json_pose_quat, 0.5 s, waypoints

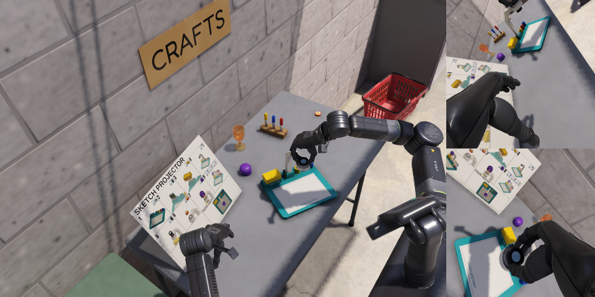R 532 -306 216, 1 -1 -100, 98 20 0, 28, tips 15 22 124, 24 65 125, 5 64 125, -10 43 56, -22 42 51. L 563 138 173, 0 0 -100, -26 97 0, 96, tips 15 12 123, 21 -106 124, 4 -106 125, -13 -107 122, -28 -104 102. Base. Camera 74 576 1277, 49 -51 -70, -78 -62 -10
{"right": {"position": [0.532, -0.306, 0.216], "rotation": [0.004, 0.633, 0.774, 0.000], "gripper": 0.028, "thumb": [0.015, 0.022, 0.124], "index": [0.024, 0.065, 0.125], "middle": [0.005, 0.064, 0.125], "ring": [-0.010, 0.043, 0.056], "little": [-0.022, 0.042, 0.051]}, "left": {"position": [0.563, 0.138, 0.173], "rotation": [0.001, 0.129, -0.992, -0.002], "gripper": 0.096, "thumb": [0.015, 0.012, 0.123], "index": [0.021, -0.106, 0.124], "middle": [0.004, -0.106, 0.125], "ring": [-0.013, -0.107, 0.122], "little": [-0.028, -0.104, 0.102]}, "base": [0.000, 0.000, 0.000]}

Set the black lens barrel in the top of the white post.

{"right": {"position": [0.532, -0.306, 0.215], "rotation": [0.000, 0.637, 0.771, 0.000], "gripper": 0.033, "thumb": [0.015, 0.019, 0.125], "index": [0.024, 0.068, 0.125], "middle": [0.005, 0.067, 0.125]}, "left": {"position": [0.563, 0.138, 0.172], "rotation": [0.001, 0.137, -0.991, -0.001]}}
